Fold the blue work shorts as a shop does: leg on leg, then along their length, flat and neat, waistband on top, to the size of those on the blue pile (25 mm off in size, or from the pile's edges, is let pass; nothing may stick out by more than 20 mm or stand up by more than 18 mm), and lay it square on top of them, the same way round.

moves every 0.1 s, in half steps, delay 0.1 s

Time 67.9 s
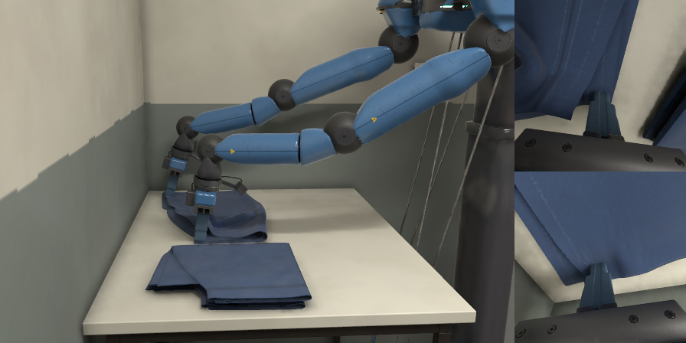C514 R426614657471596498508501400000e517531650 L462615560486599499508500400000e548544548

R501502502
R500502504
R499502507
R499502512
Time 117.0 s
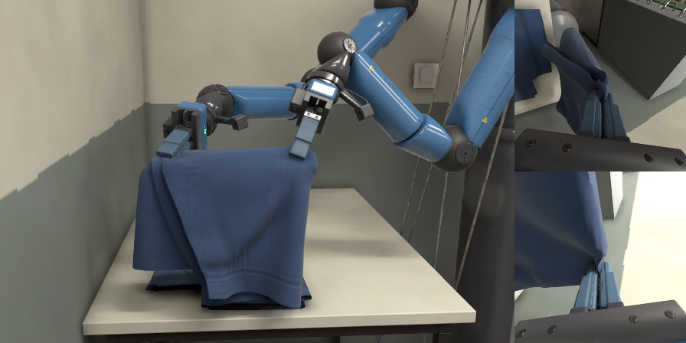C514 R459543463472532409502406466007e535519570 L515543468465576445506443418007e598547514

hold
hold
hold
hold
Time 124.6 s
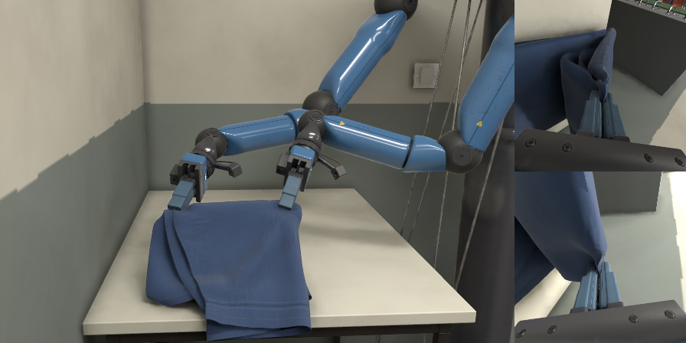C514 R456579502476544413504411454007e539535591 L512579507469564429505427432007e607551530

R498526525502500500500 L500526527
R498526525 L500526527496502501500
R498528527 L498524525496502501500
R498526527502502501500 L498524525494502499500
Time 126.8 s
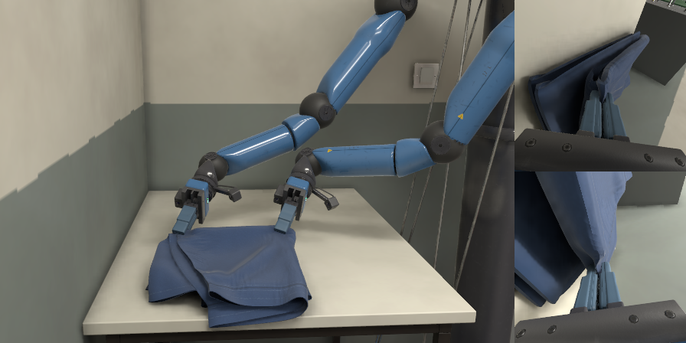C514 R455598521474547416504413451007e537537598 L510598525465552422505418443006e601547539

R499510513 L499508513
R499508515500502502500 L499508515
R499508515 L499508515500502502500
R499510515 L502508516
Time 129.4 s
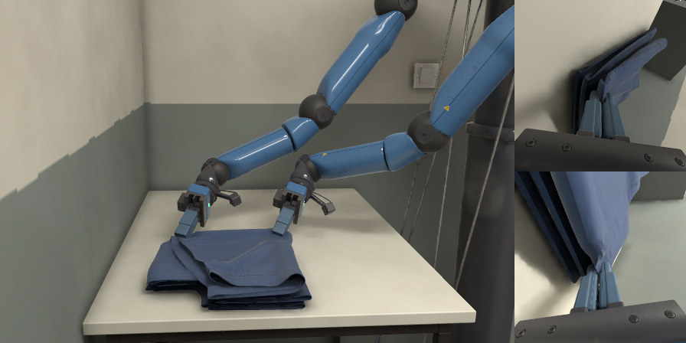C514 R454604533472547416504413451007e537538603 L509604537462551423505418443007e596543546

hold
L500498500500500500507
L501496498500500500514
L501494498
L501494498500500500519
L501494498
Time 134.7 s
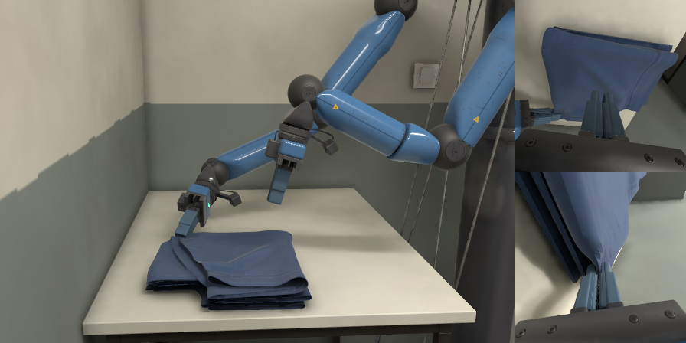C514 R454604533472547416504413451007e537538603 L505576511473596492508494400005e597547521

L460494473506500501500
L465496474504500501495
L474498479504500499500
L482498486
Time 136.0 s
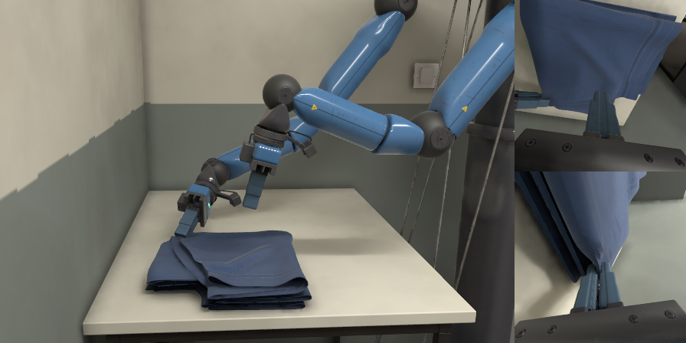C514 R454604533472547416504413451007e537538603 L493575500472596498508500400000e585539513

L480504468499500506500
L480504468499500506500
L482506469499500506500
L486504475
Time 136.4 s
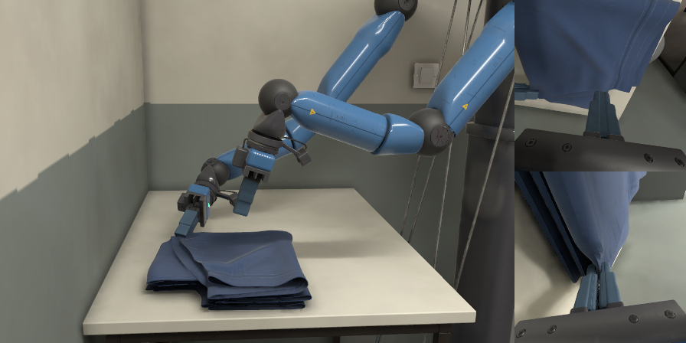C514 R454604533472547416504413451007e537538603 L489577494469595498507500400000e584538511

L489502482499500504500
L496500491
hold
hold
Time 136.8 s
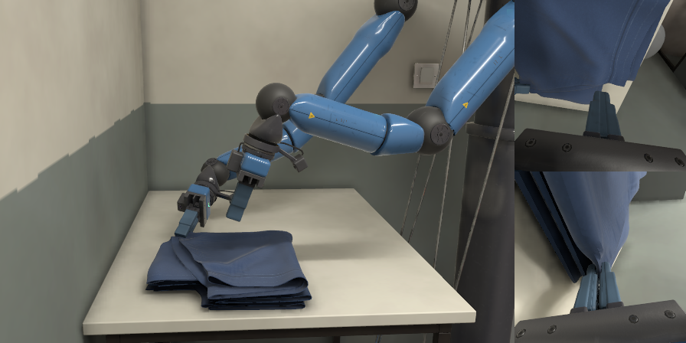C514 R454604533472547416504413451007e537538603 L486577489466594497507500400000e583537509

L497502497
L492506492500500502500
L487510489501500504500
L484514485499498504500
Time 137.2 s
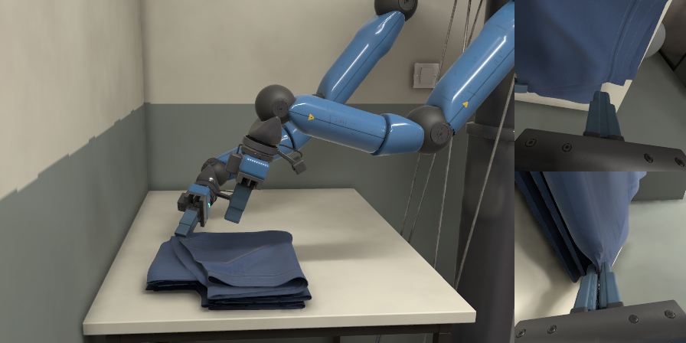C514 R454604533472547416504413451007e537538603 L485578488465594497507500400000e583537509

L481518482499498506500
L481522480500500508500
L483526481500502508500
L484526483499500506500
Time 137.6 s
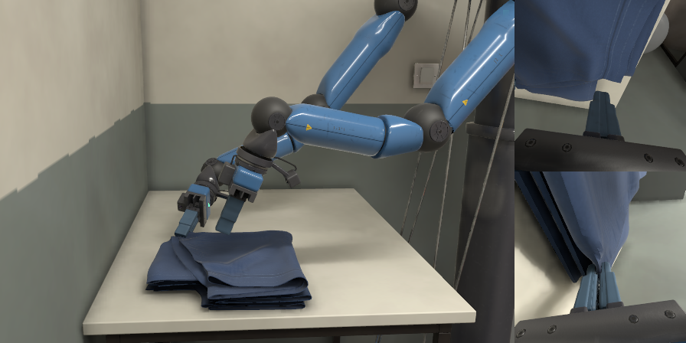C514 R454604533472547416504413451007e537538603 L481583484460592497508500400000e581535507

L486528485498500507500
L488528486498500509500
L491530490500500508500
L492532492499500506500
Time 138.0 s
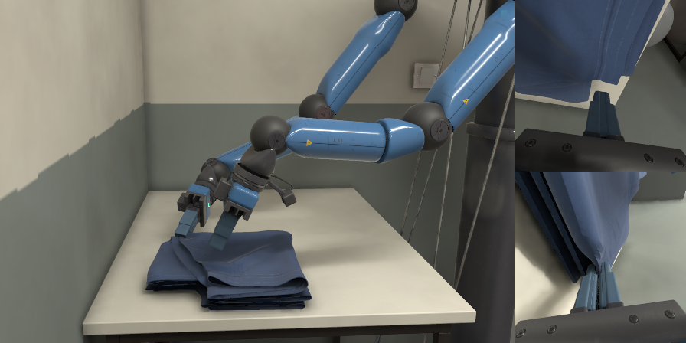C514 R454604533472547416504413451007e537538603 L478590481455589496508500400000e581534506

L494534493499500506500
L495534495499500506500
L497536495499500504500
L499534494499500504500
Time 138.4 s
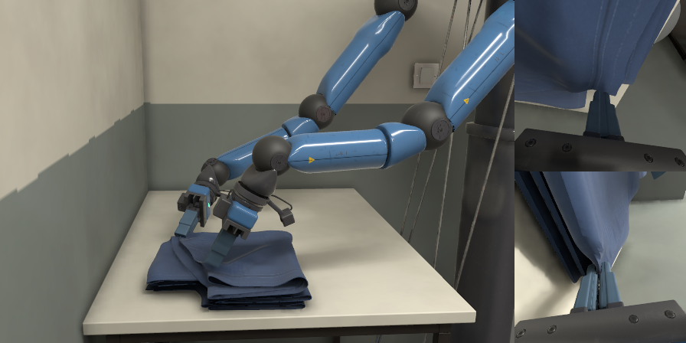C514 R454604533472547416504413451007e537538603 L476598479451587496508500400000e580534505

L501530496
L501524498
L501518498
L502512500
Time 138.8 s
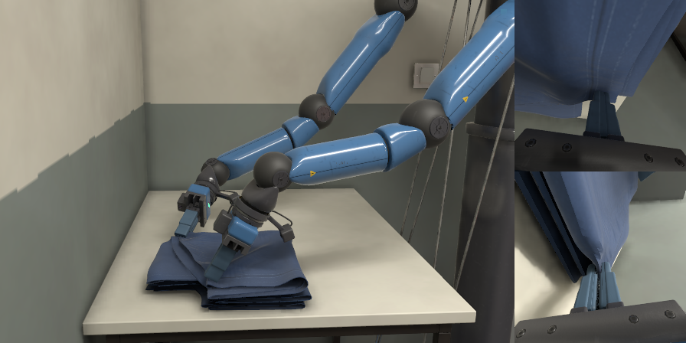C514 R454604533472547416504413451007e537538603 L476604478450587496508500400000e579533504

L500506500
hold
hold
L501502498
hold
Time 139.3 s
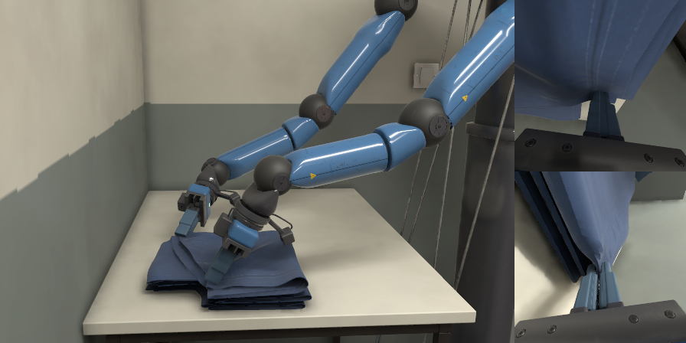C514 R454603533472547416504413451007e537538603 L476605478450587496508500400000e579532504

L501502496
L502502493
L504502491
L504502491
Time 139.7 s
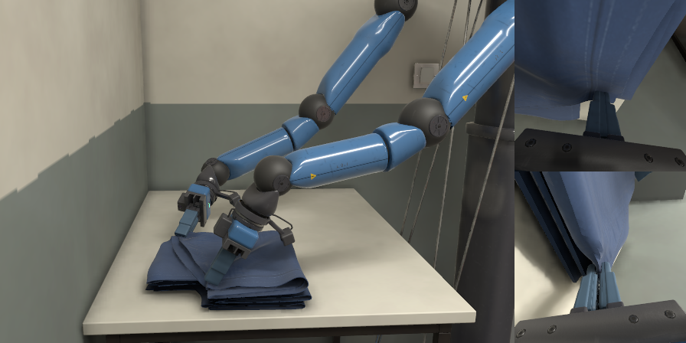C514 R454603533472547416504413451007e537538603 L476605478450587496508500400000e579532503

L502502493
L502502493
L502502491
L504502491
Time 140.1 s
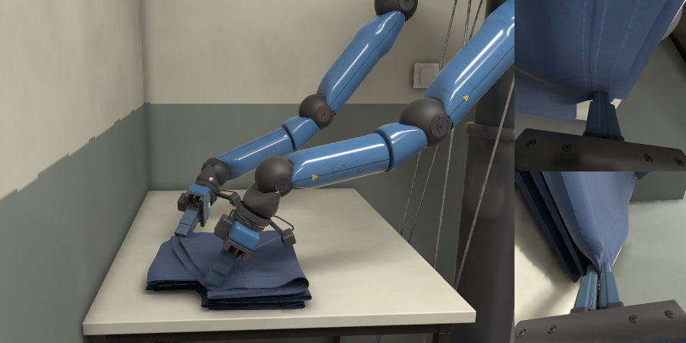C514 R454604533472547416504413451007e537538603 L477605476450587496508500400000e579532502

L504502491
L502502493
L502502493
hold
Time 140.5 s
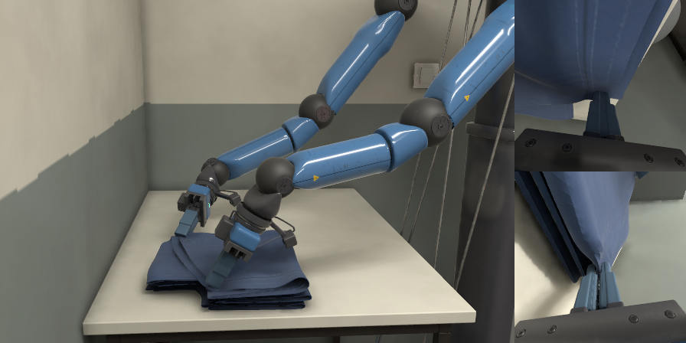C514 R454604533472547416504413451007e537538603 L477605474450587496508500400000e579532502

hold
hold
L501494498
L504486499500500498500
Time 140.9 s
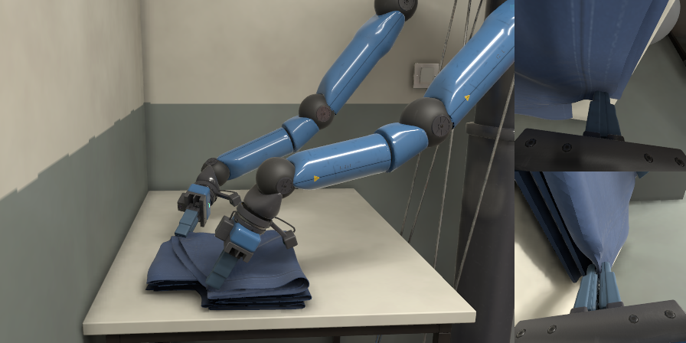C514 R454604533472547416504413451007e537538603 L477604474450587496508500400000e579532502

L504476499
L504468501501500498500
L507464502501500496500
L509464504501500494500
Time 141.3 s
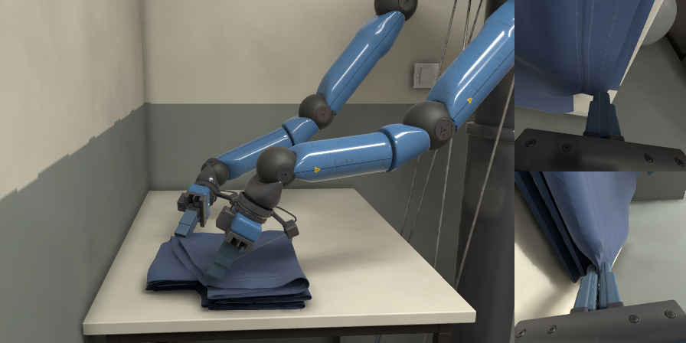C514 R454604533472547416504413451007e537538603 L479598474452588496508500400000e581534502

L509462504500500492500
L511462503500500492500
L512462505500500492500
L515464509500500492500
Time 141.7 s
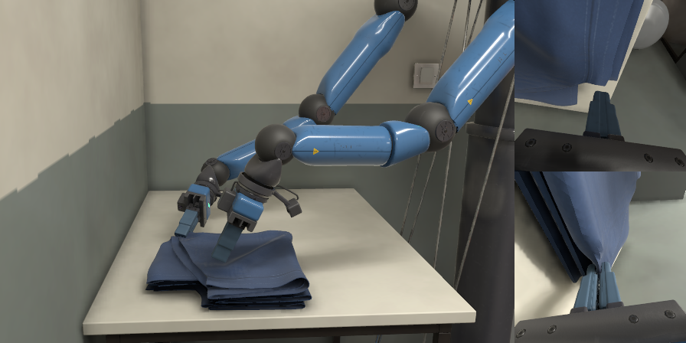C514 R454604533472547416504413451007e537538603 L481591475457590496508500400000e582534503

L515466509501500494500
L516470506502500493500
L514476505501500494500
L509484504
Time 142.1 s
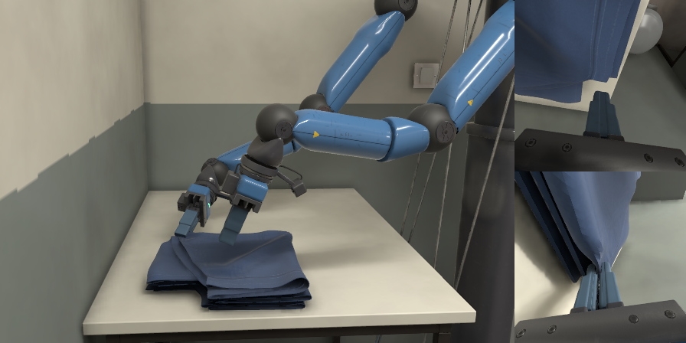C514 R454604533472547416504413451007e537538603 L484583476462592497508500400000e582535504

hold
L500498502
hold
hold
L509498502501500498500
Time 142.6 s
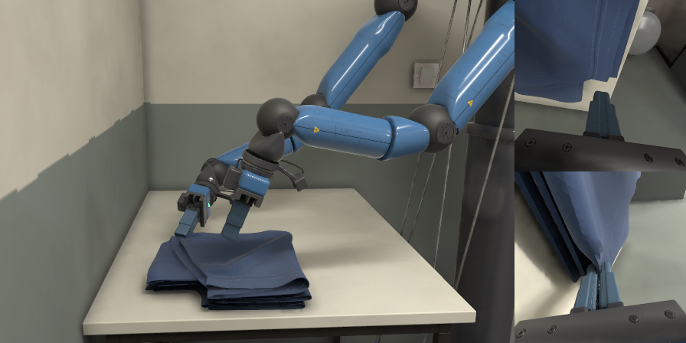C514 R454604533472547416504413451007e537538603 L485582477462593497508500400000e582535504

L517496504501500496500
L526496506501500496500
L533494508501500494500
L537494507501500494500
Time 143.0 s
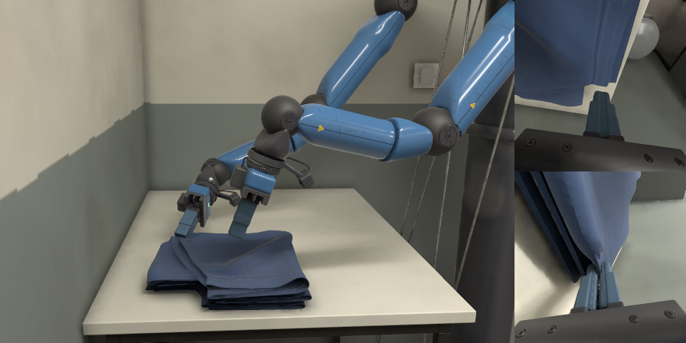C514 R454604533472547416504413451007e537538603 L489582478465594498508500400000e584537504

L537494509501500494500
L537494507500500492500
L535494508500500492500
L527494508501500494500
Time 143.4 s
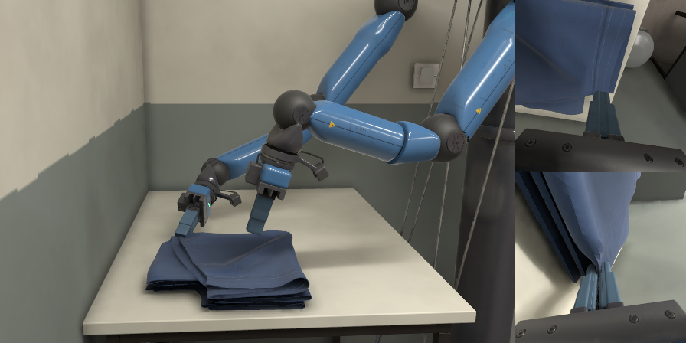C514 R454604533472547416504413451007e537538603 L497580479470595497508500400000e588540506

L520498505
L511498503
hold
hold
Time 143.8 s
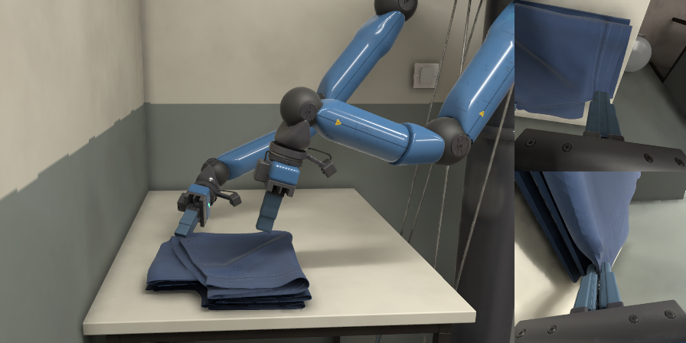C514 R454604533472547416504413451007e537538603 L501580480472596498508500400000e591542507

hold
R500500502
R501500504
R502500508
R502500510
R502500510
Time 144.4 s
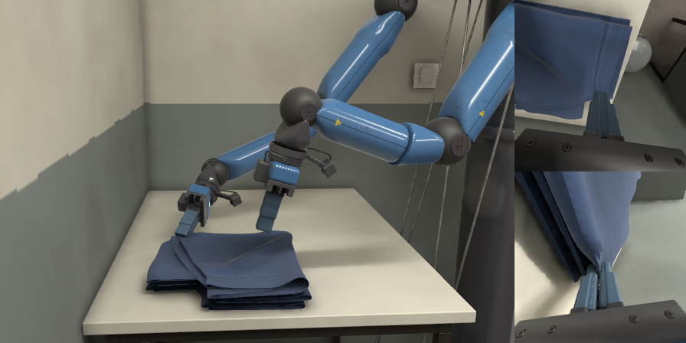C514 R454604534472547416504413451007e538539603 L501580480472596498508500400000e591542507

hold
R501500504
L500500500
hold
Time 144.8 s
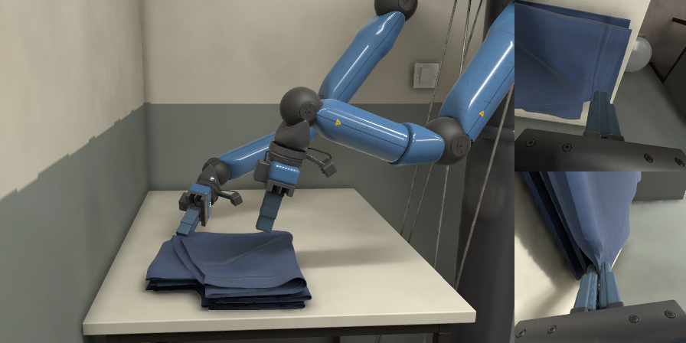C514 R454604535472547416504413451007e539540604 L501580480472596498508500400000e591542507

hold
R500498500500500500507
R500496498500500500514
R500494498
R501494498500500500519
R501496498
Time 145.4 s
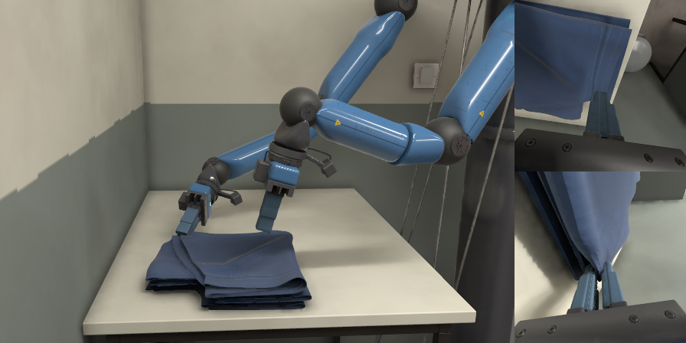C514 R454603535472547416504413451025e539540604 L501580480472596498508500400000e591542507

R501496498
R499496504
R498500511
R498502517
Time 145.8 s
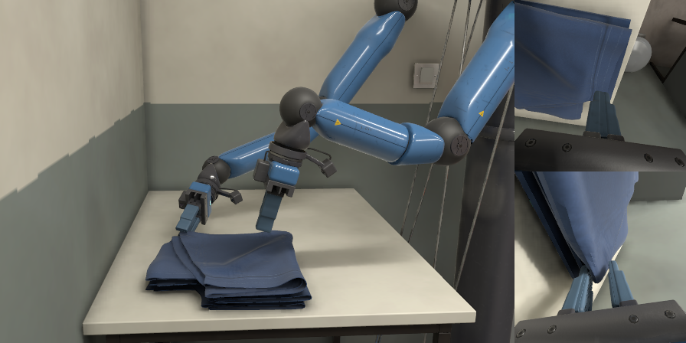C514 R454602535472547416504413451026e539540604 L501580480472596498508500400000e591542507

R499502523
R500500527
R499498529502500501500
R499498531
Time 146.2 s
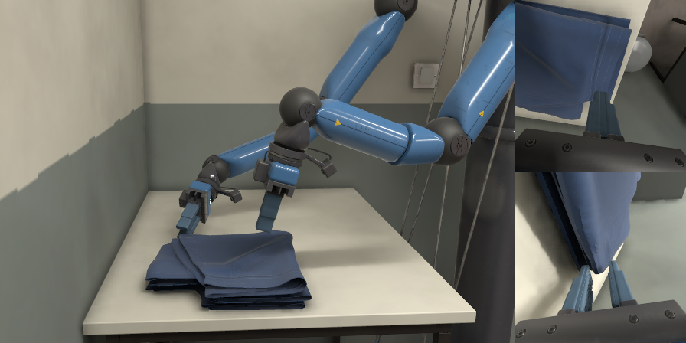C514 R454603539472547416504413451026e540541606 L501580480472596498508500400000e591542507

R500498533502502501500
R502496533504502501500
R505494528504502501500
R504492524505502503500
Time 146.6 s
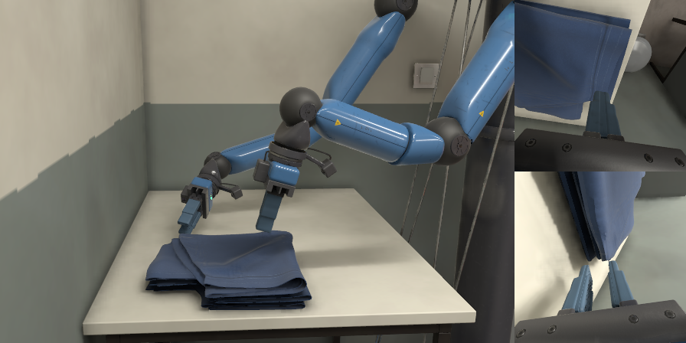C514 R454602547471549418504415448026e545544610 L501580480472596498508500400000e591542507

R507490521507502502500
R511484518509502502500
R514480515509502502500
R514476513507502502500
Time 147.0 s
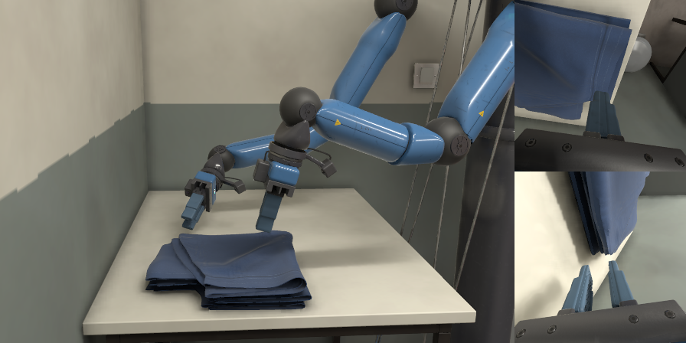C514 R456600552469553421505418443026e551548612 L501580480472596498508500400000e591542507

R515476509507502502500
R512482505506502501500
R509488502
R504494501
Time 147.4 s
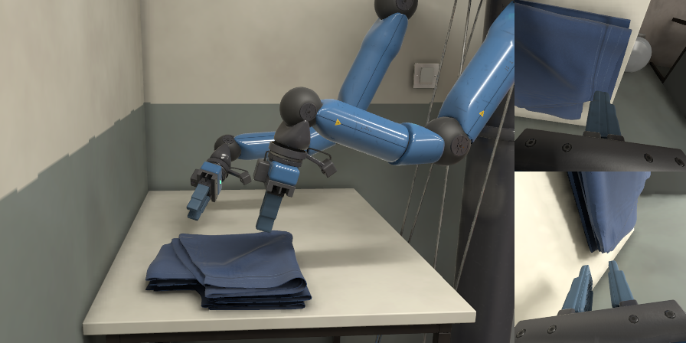C514 R458595553467556424505421439026e555550612 L501580480472596498508500400000e591542507

R500498502500500502500
hold
hold
hold
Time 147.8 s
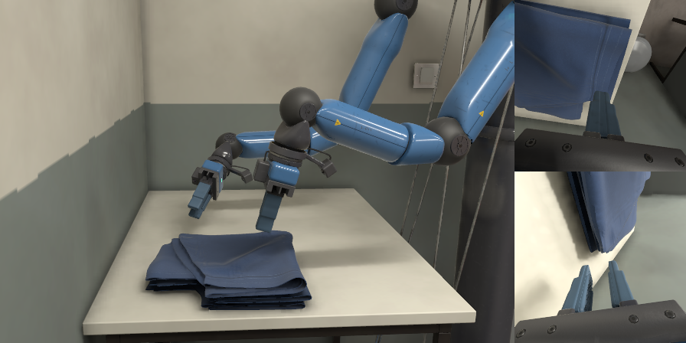C514 R459595554467556424505421439026e556550613 L501580480472596498508500400000e591542507

hold
R500500498
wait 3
R507498502 L504500501
R515498503500500498500 L509500502500500498500
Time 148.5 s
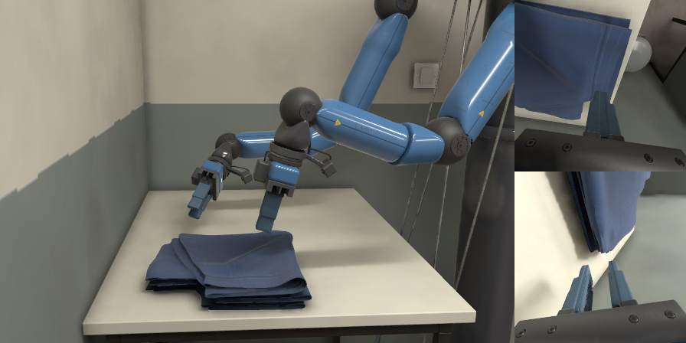C514 R459595554467556424505421439026e556550612 L501580480472596498508500400000e591542507

R524500506500498498500 L515502503
R531500509498498499500 L519504502501500498500
R537498509497498497500 L523504503501500496500
R544500510497496497500 L526504504
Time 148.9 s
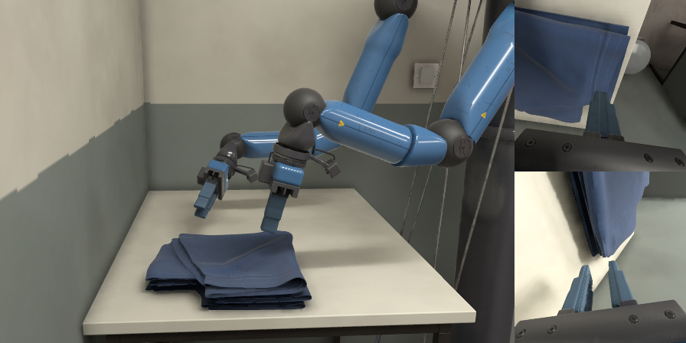C514 R463595555468556424505421439026e560552614 L504581481474596498508500400000e593543507

R546500509498496499500 L528506504499500496500
R546500509498496499500 L528506504501500496500
R546500509497496497500 L526504504501500496500
R545500508497496497500 L528508504501500496500
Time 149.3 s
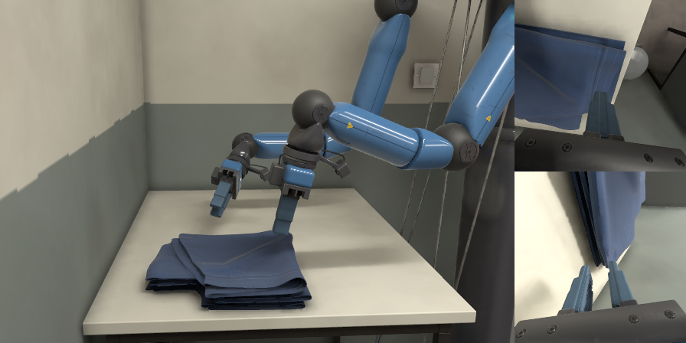C514 R473595557471555422505419441026e569554615 L509582482476597498508500400000e596545508

R545500508497494497500 L528506504499500496500
R547502507497494497500 L528506504499500496500
R547502507497494497500 L526506504501500496500
R545504506499494496500 L526506504501500496500
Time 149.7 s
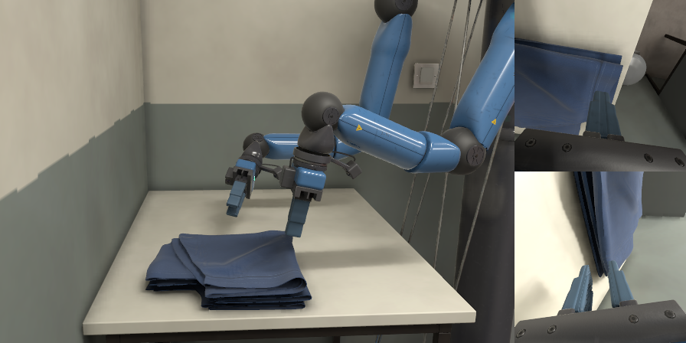C514 R483595559475555420505418443026e577556617 L515583482479598498508500400000e600547509

R540504505499496496500 L524504504
R534502504497498497500 L521504503500500498500
R525502502498498499500 L515502501500500498500
R517502502500498498500 L511504502
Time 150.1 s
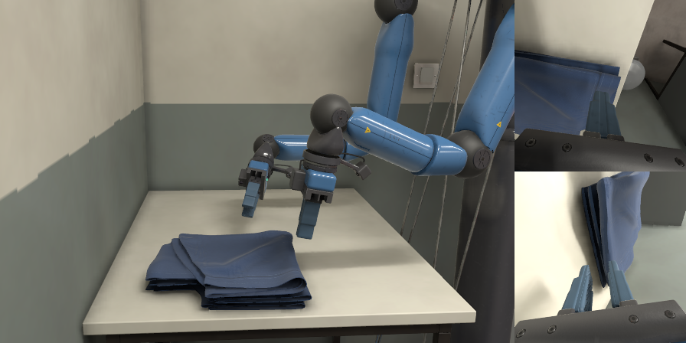C514 R492596560479554418504417444026e584557618 L521584483482598498508500400000e604549510

L504502501501500498500
hold
L500498500500500500500
hold
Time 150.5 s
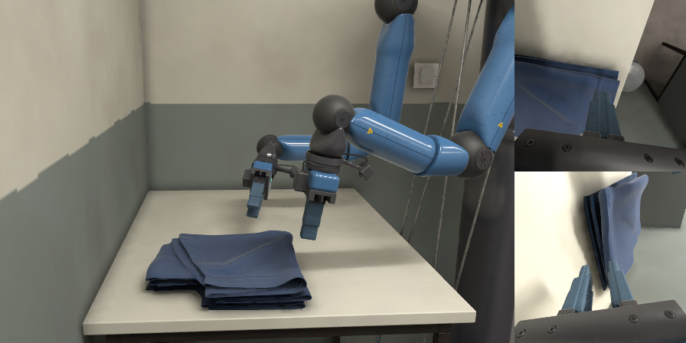C514 R495596560480554418504417444026e585557618 L522585483483599499508500400000e604549510

R502498500
L500500500500500500510
L498504499500500500507
L498508499500500498509
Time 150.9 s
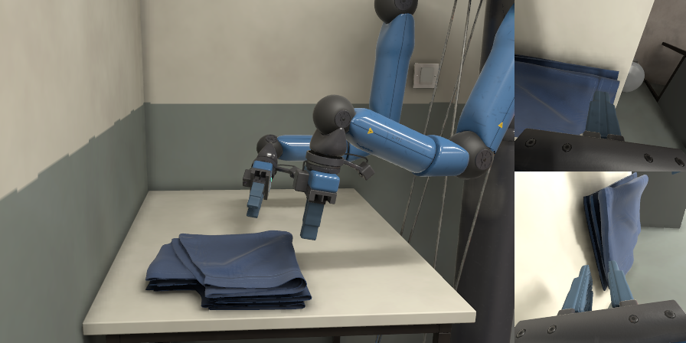C514 R495596560480554418504417444026e585557618 L522585483483598499508500400000e604549510

L497512497
L495516495501500496512
L495520495501500496500
L493524496501500496512
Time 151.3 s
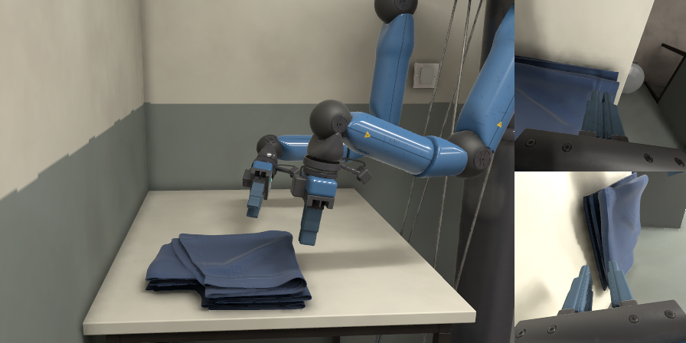C514 R495596560480554418504417444026e585557618 L521588483485599499508500400004e603549510

L495526495501500494500
L495528495499500494500
L495528497499500496500
L497528497501500496500
